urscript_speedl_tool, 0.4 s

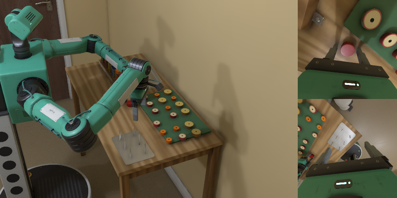R -33 870 1226, 0 100 0, -27 0 -96, 110. L -100 1137 1677, -1 100 -1, 79 0 -62, 63. Base. Camera 1154, 0 55 83, 100 -1 0

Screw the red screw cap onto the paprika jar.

speedl(in_tool([0.000, 0.000, 0.000, 0.00, 0.00, 0.00]), a=5) # right
rq_move(0) # right
speedl(in_tool([0.000, 0.000, 0.002, 0.00, 0.00, 0.00]), a=5) # left
rq_move(183) # left
set_base([0.000, 0.000, 0.000])
